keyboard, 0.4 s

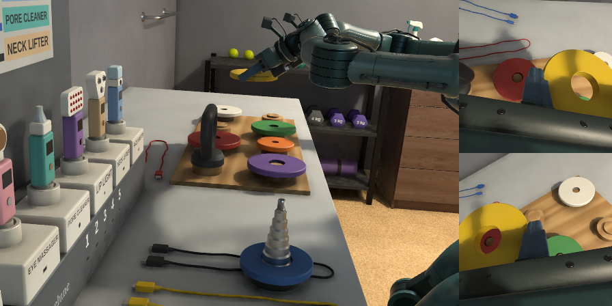R 114 214 1492, -71 62 33, 42 -1 91, 0. L 52 218 1356, -73 59 34, 42 0 91, 0. Base. Camera 434, 2 30 95, 100 -6 0

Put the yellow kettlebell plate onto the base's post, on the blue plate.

B -27 40 14.0
